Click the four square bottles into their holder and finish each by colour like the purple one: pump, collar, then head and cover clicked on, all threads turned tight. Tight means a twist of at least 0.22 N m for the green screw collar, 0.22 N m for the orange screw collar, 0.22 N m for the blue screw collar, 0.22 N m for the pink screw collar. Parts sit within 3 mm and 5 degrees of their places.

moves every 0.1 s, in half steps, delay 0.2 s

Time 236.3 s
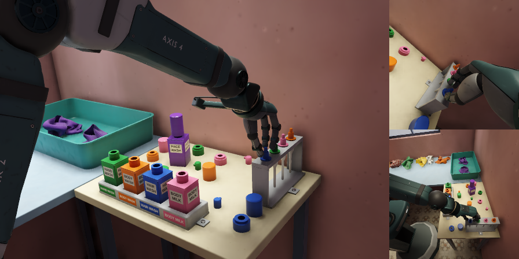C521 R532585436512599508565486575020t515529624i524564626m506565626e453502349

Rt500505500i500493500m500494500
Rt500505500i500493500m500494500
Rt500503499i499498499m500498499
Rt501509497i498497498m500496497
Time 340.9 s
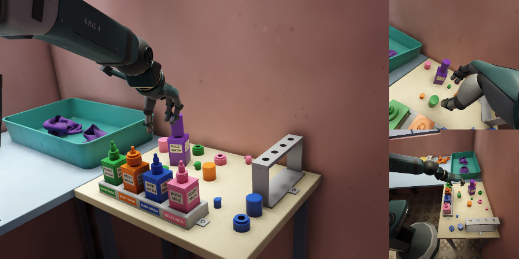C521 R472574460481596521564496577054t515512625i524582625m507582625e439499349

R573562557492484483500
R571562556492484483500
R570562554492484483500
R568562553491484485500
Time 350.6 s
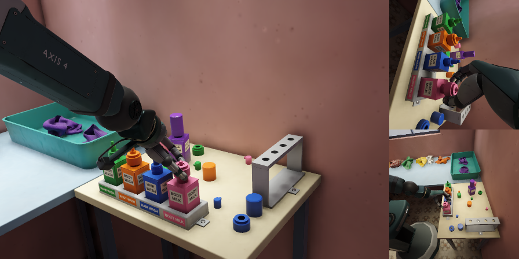C521 R484588424554584509484500599039t515520624i524574625m507574625e430495325

R500500500501502503500t500505500i500495500m500495500
R500500500500504504500
R503500502497512515500t500505500i500495500m500495500
R505498503499526528500t500501500i500499500m500499500
R509496504503550547500t501505499i500498499m500498499
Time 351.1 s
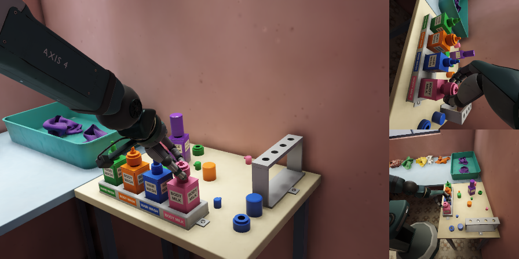C521 R484588424552585507487500599033t515522625i524570626m507571625e430495325

R511498502507570559500t502511498i500496499m500496499
R513498499515582562500t502514497i499494499m500494498
R512500496524586558500
R509502494535588553500t502513497i499494499m499493498
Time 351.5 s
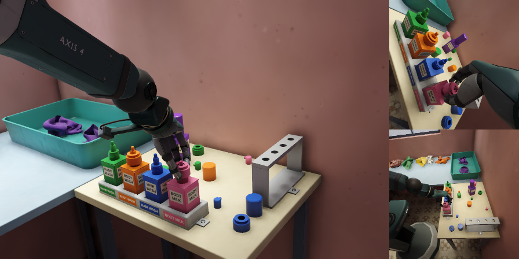C521 R485588424517598496529499596030t514524624i524568625m507570625e432495329

R508502491542586549500
R506506487553582544500t503513497
R503508485560572536500
R500504488541542522500
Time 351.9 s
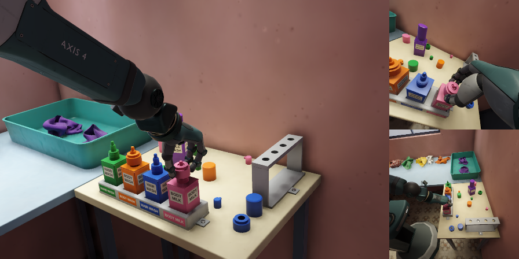C521 R485588424485597519577499564029t514524624i524568626m506570625e432495328

hold
R500502500502502501500
hold
hold
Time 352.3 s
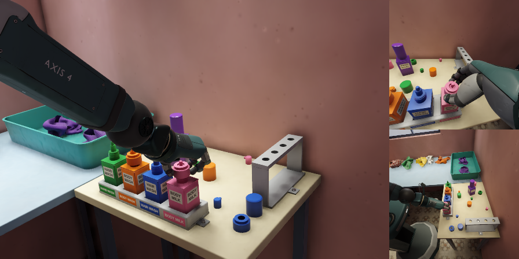C521 R485588423481584551594500535029t515525624i524568626m506570625e429495324

R499502502496496500500t500508498i499496499m500495499
R500500504487488494500t500502500i500499500m500499500
R498498511465462480500t500499500i500502500m500502500
R496498514445432464500t500497500i500504500m500504500
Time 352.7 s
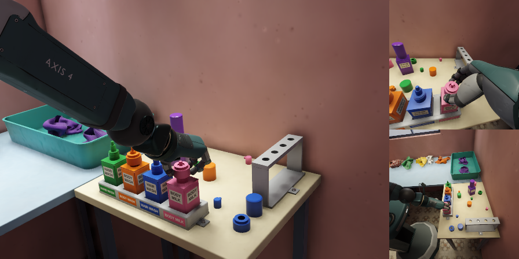C521 R486588423481585549593500537030t516524624i524568626m506570625e430495324

R494498513444416454500t499497500
R492498509454410449500i500502500
R488498507464406441500i500503500m500500501
R486500503475406436500i500502500
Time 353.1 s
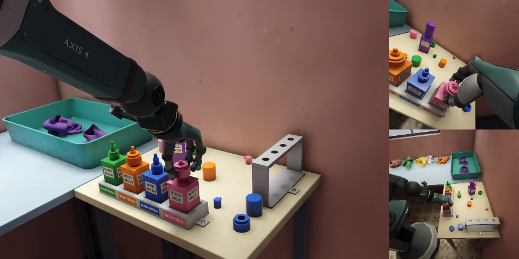C521 R485588424494600507562499578037t516521624i524572626m506573625e432495329

R487502499486412429500
R486504496496422428500
R489502498499452454500m500501500
R496502500499484483500
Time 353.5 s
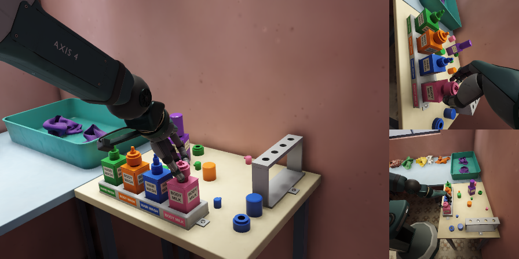C521 R485588424542591502498498600038t515520624i524574626m506573626e431495327

hold
Ri500499500
Rt500505500i500494500m500494500
R500500500501502503500
R500500500498506506500t500505500i500494500m500494500
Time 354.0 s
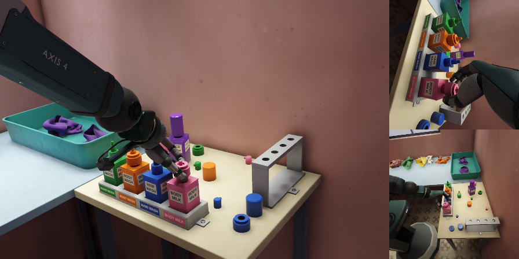C521 R484588424554584509484500599039t515520624i524574626m506574626e430495325

R502498501497514515500t500501499i500498499m500499499
R505498503499526528500t500507499i500496499m500497499
R509496504502548544500t501512497i499495498m500496498
R512496503507570559500t501515497i499493499m500494498
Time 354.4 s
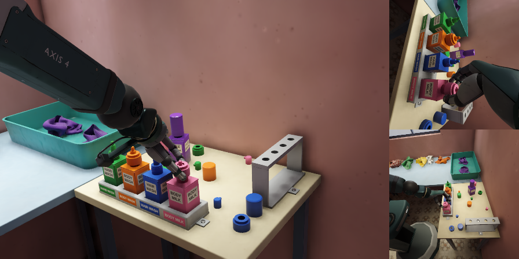C521 R484588424551586507487500599032t515522625i524569626m506569626e430495326

R513496499516582563500t502514497
R512498496524588558500i499493498
R510500492533588552500i499493498
R507502490542586549500t503514497
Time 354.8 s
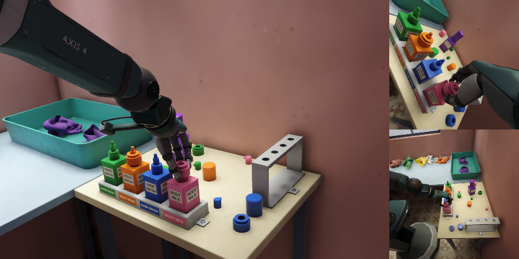C521 R485588424511599497537499593030t514524624i524569626m506569625e433495330

R503504488556582543500
R501506487560572536500
R501504491540542523500
R500502496515514507500
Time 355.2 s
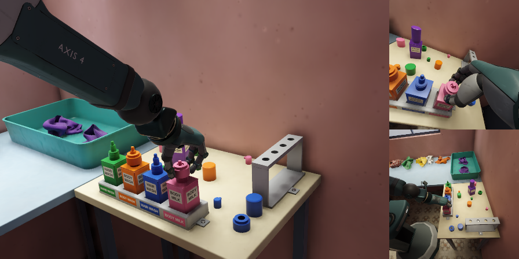C521 R485588424482593532586499552030t514523624i524568625m506568625e431495326

hold
hold
R499500502496496500500t503511498i499495499m500496500
R500498504487488494500t501504500i500498500m500499500
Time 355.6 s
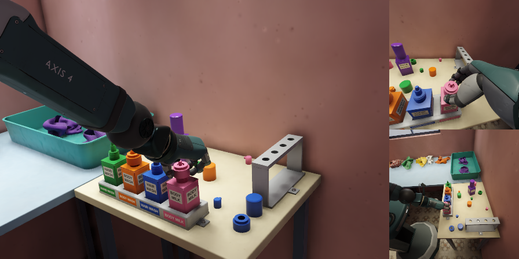C521 R486588423481584551594500535030t514523624i524568625m506568624e429495324

R498496511465462480500t500499500i500501500m500501500
R496496514446432465500t499497500i500503500m500503500
R494496513444416454500t499497500i500503500m500504500
R491498511453410451500
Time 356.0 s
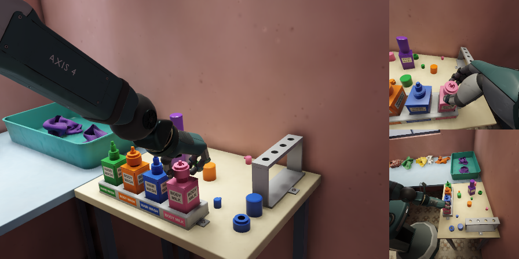C521 R486588423481588543591499542031t515523625i524569626m506569625e430495325

R488498507465406444500i500502500m500501500
R486500503475406436500m500501500
R487502499487412428500t501500500
R486506496496422428500
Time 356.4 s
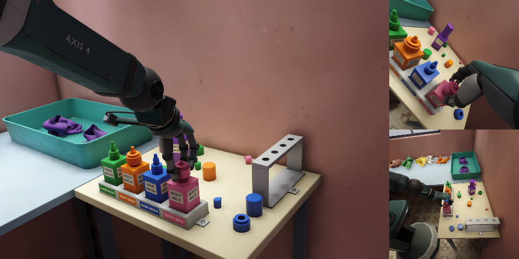C521 R485588424509600497539499592038t514520625i524573626m506573625e433495330

R489504498499452454500
R496502500499484483500
R500500500
hold
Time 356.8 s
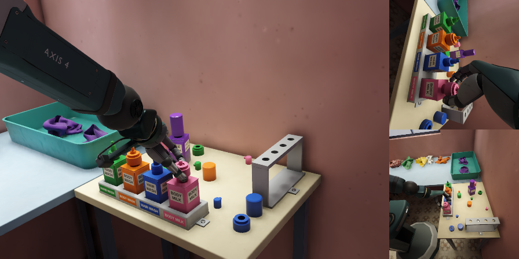C521 R484588424553584508485500599039t515520625i524573626m506573625e430495325

Rt500506500i500493500m500496501
R500500500501502503500
R500500500500504504500t500506499i500493499m500496500
R502498501497512515500t500500499i500499499m500494499
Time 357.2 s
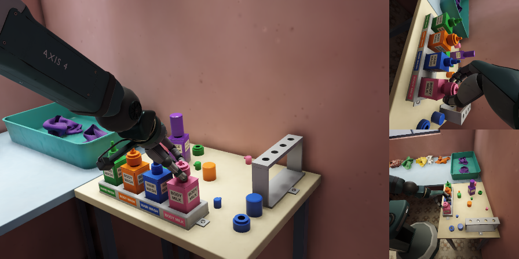C521 R484588424554584508485500599034t515522625i524570626m506572625e430495325

R505498503499526528500t500505499i499496499m500498499
R509498504503550547500t501511498i499494499m500497499
R512498503506570561500t501515497i499492499m500497499
R512496500515582562500t502512498i499494499
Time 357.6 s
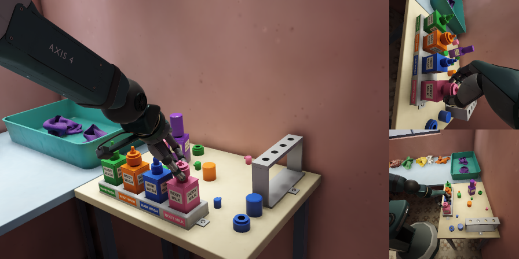C521 R484588424540591501500499600031t514522624i524569625m506569625e431495327

R512498496524586558500i499493498
R510500492535588553500t503511498
R508502491543586547500t504512498m500496499
R504504486554582542500t504513497i499492498
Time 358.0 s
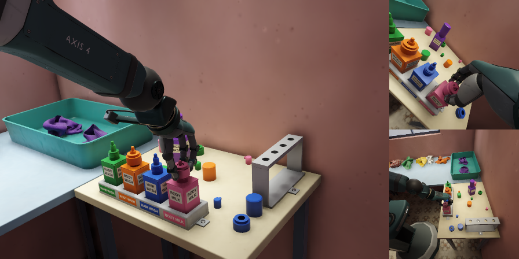C521 R485588424495600504559499581030t513524624i524568626m506569625e433495330

R501506487560572536500t504515497m500495499
R501504491540542523500
R502500497513514509500
Ri498491498
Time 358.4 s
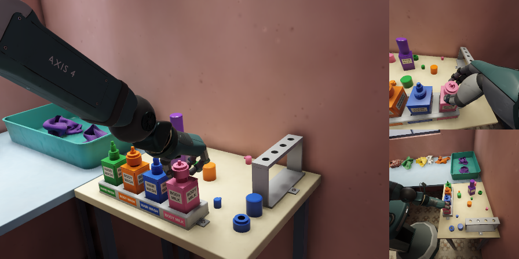C521 R485588424481587545591499541029t514524624i525568626m506568625e430495325

hold
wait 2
R499500502502500501500
R498500503
hold
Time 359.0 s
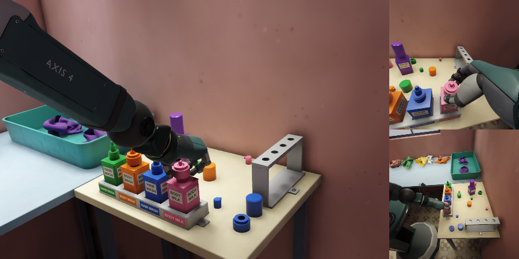C521 R486588423481584551594500535029t515524624i524568626m506568625e430495324

hold
hold
R499500502497496498500t502507499i499495499m500498500
R498498503489488495500t500499500i500499500m500499500
R496496509465462480500t500498500i500502500m500502500
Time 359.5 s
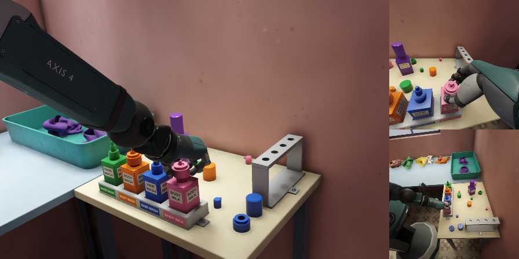C521 R485588424481584551594500535029t515524624i524568626m506568625e430495324

R497494512446432465500t500496500i500504500m500505500
R496496514444416454500i500505500m500505500
R491498511454410449500i500505500
R487500506465408444500m500501500
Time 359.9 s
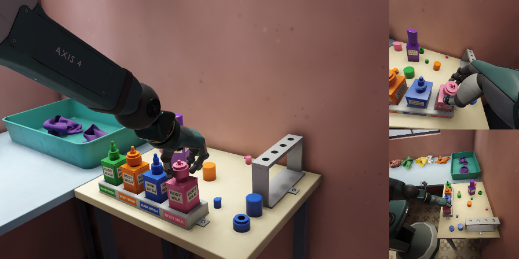C521 R485588424484596524580499560035t515521625i525570626m506571625e432495327

R487500501475408436500t500500499i499501499
R487502499487410428500i499499499
R486504496495422427500t500501500
R491504496499454454500
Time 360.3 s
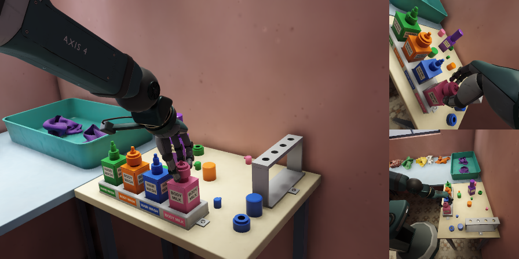C521 R485588424515599496531499595040t515519625i525575626m506574625e432495329

R496502500499484483500
hold
hold
R500500500501502503500t500505500i500496500m501496500
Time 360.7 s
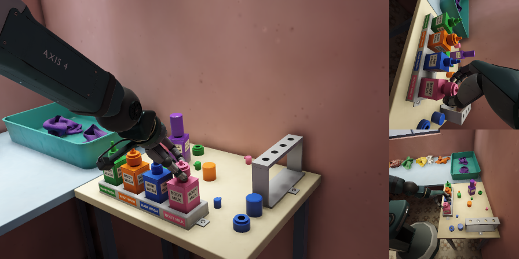C521 R484588424554584509484500599039t515520624i524574625m506574625e430495325

R502500501500506507500
R503498502499514516500t500505500i500496500m500496500
R505498503499526528500t500499500i500496500m500501500
R508498503501548546500i500495500
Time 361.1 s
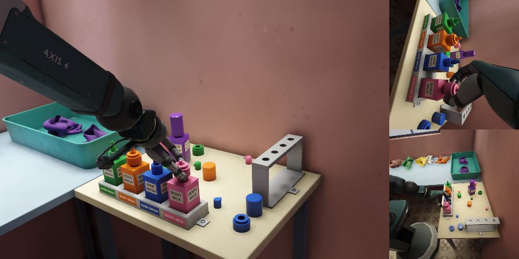C521 R484588424552585508486500599033t515523625i524571625m507571625e430495325

R511498502507570559500t501503499i500501500m500499500
R514496500515582562500t501509499i500500499m500497500
R512498496524586558500t501513498i500498499m500495499
R510500492535588553500i499495499m500494498
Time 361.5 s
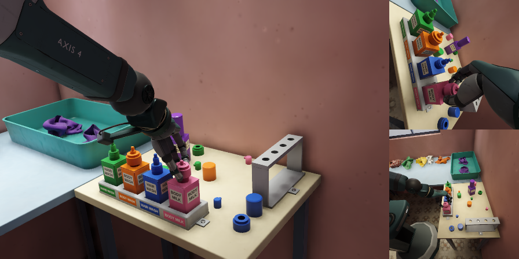C521 R485588425523597496521499598033t515522625i524568625m507572625e432495329

R508502491543586547500t501511497m499493498
R506506487554580542500t502511497i499495499
R503508485559572538500t502512497
R502504489540544523500
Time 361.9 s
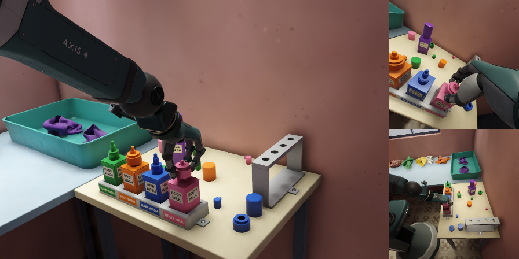C521 R485588424488598514571499570029t514526624i524568625m507571625e432495328

R502502497
hold
hold
R500502500496496500500t502509498i499496499m500495499
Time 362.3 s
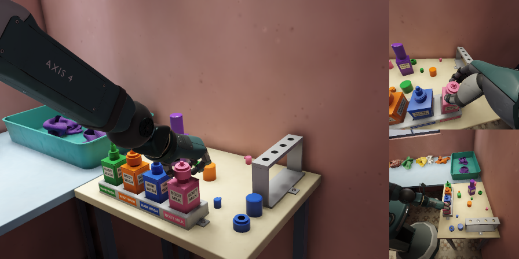C521 R485588424481584552594500534029t514526624i524568625m506571625e430495324

R499500502487488494500t501503500i500499500m500498500
R498498511465462480500t500499500i500501500m500501500
R496496514446432465500t499497500i500503500m500503500
R494496513444416454500i500504500m500504500
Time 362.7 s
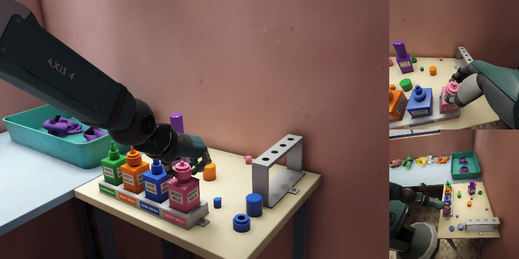C521 R486588423481586547592500538030t515525624i524568625m506571625e430495324

R492498509453410448500i500503500
R488500507465408444500m500499500
R488500504475408436500
R487502499487410428500
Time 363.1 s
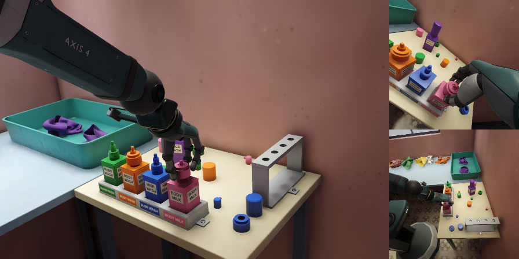C521 R485588424498600503555499583036t514522624i524572625m506575625e433495330

R486504496495422427500t500498500
R489502498499452454500
R496502500499484483500
Rt501499500i500501500m500501500
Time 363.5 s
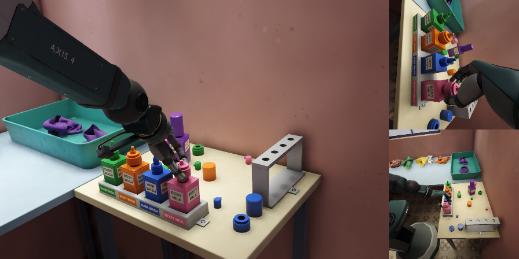C521 R485588424548588505492499600036t514522624i524573625m506573625e431495326

hold
Rt501505500i500496500m501496500
R500500500501502503500
R500500500498504506500i500496500
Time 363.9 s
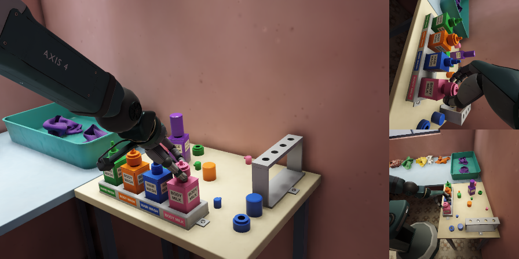C521 R484588424554584509484500599038t515520624i524573625m506573625e430495325

R502498501497512515500t500501500i499500500m500501500
R505498503499526528500t501506499i500498500m499499500
R509496504504550545500t501511498i500496499m499496499
R512496503507570559500t501513497i500494498m500494498
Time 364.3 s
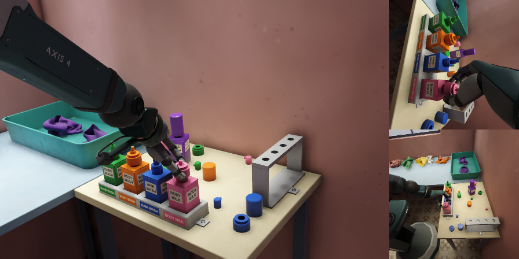C521 R484588424550587505489500599033t515522625i524570625m507571625e431495326

R512498500515582562500t502512497
R511500498524586558500t502513497i499493498m500494498
R510500492535588553500i499493499m500494499
R508502491542586549500
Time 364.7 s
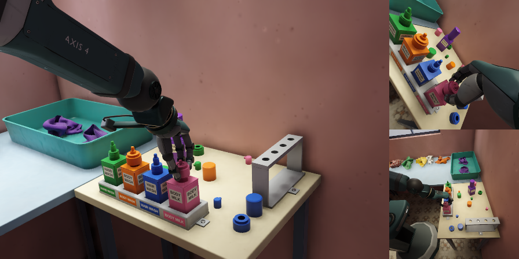C521 R485588425511599497537499593030t514525624i524570625m507570624e433495330

R503504488553582544500
R501506487560572536500
R502504489541542522500
R500502496516514508500
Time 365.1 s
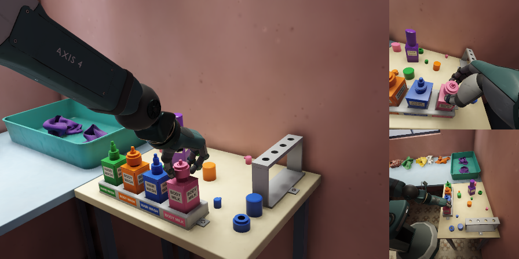C521 R485588424481590538589500546030t514525624i524570625m507570624e431495326

Rt504513497
R500500500500500500500
Rt503510498i499495499m500496499
R499500502497496498500t501503500i500498500m500499500
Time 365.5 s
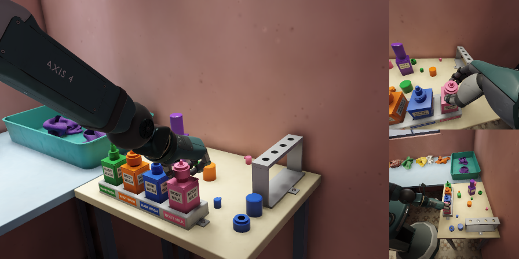C521 R485589424481584552594500534030t514525624i524570625m507570624e430495324

R498498503487488494500t499499500i500501500m500501500
R498496511465462480500t499497500i500503500m500503500
R499496513446432465500t499497500i500503500m500503500
R494496513444416454500
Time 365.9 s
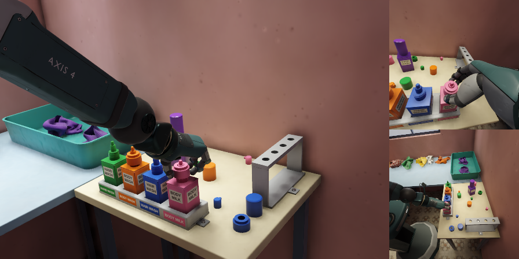C521 R485589424481588543591500542033t514523624i524571626m507570624e430495325

R492496509454410449500i500502500
R490498505465408444500t501499500
R486502503475408436500m500500501
R486504500486410429500m500501501
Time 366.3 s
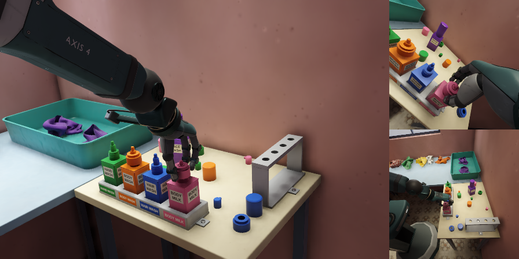C521 R485588424498600503555499583037t513521624i524573626m507573624e433495330

R486504496495422427500i499500500
R491502496500452452500t501500500
hold
hold
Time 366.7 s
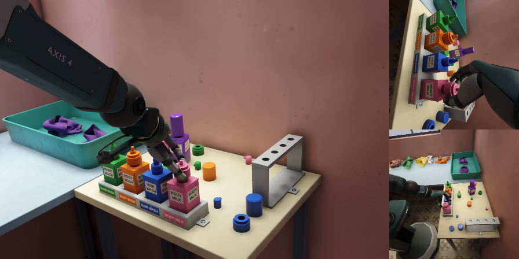C521 R485588424552585507487499599039t514520624i524574626m507574625e431495326

hold
R500500500499502502500t500505500i500494500m500495500
R500500500498504506500
R502500501497514515500t500505500i500494500m500495500
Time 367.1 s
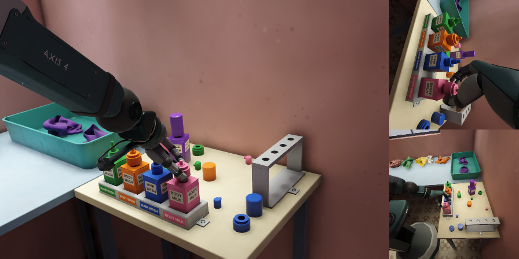C521 R485588424554584509484500599039t515520624i523574626m507574625e430495325

R503498502499526528500t500501500i500498500m500499500
R509498504502548544500t501507499i500497499m500498499
R512498503507570559500t502512497i500495498m499495498
R512498500516584563500t502514497i499493498m499494498
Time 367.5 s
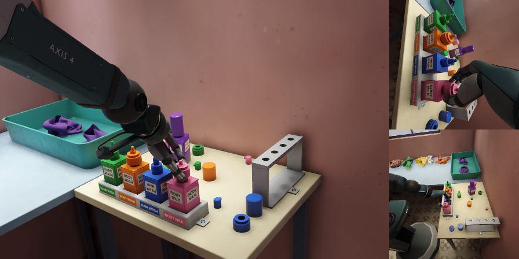C521 R484588424540592501500499600032t514522625i524570626m507570626e431495327

R511498498524588558500
R510500492533588552500t503513497i499492498m500494498
R508502491543586547500
R504504486556582543500
